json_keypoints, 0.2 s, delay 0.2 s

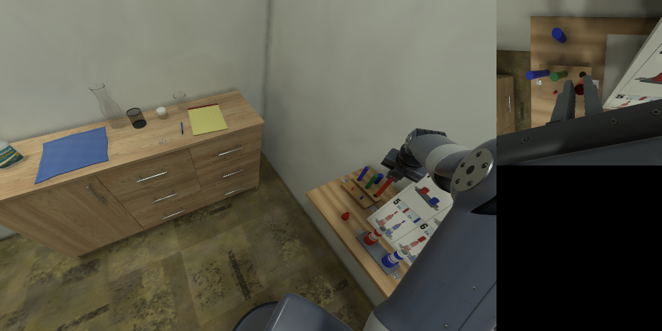R 662 38 168, 35 -7 -94, -18 -98 0, 14. Base. Camera 6 199 732, 54 38 -75, 58 -81 0
{"arm": {"points": [620.2, 45.7, 280.6, 664.7, 54.4, 168.3, 658.5, 20.9, 168.4]}, "base": [0.0, 0.0, 0.000]}

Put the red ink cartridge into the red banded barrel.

{"arm": {"points": [539.0, 37.0, 329.8, 581.9, 39.9, 217.4, 578.5, 20.2, 217.3]}, "base": [0.1, 0.2, 0.000]}
